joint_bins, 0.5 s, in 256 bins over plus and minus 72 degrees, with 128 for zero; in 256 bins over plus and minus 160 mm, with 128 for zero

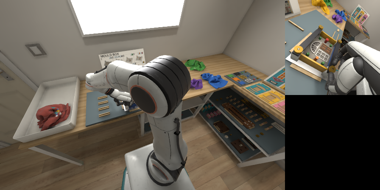R joints -29 10 113 -60 97 104, 479 92 83, -1 0 -100, -5 -100 0, 15, tips 24 40 154, 24 92 157, 9 61 101, -13 58 87, -31 56 79. Torso joints 403. Base. Camera 16 131 669, 64 -23 -73, -34 -94 0

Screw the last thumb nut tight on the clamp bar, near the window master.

135 93 166 128 51 80 29 128 128 128 128 128 128 127 128 130 127 128 132 128 128 131 128 128 128 128
